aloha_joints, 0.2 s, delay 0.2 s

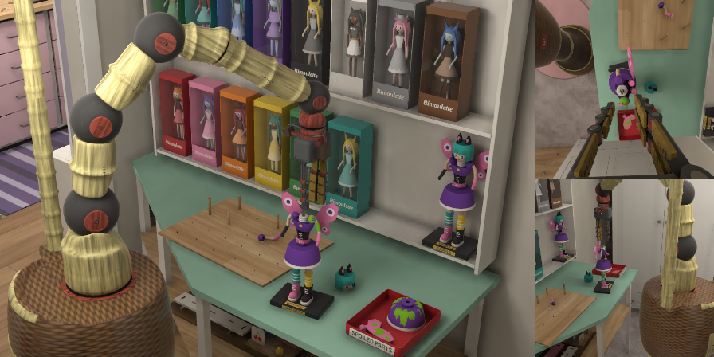R joints 5 8 24 91 1 57 61, 591 -48 1112, 1 1 -100, 92 39 1, 38. Torso joints 254. Base. Camera -323 -1654 2064, 40 81 -44, 90 -44 -1
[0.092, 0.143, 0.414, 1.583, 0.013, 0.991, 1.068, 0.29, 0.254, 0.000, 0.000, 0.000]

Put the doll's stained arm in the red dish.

[0.104, 0.146, 0.416, 1.581, 0.022, 0.985, 1.094, 0.22, 0.254, 0.000, 0.000, 0.000]
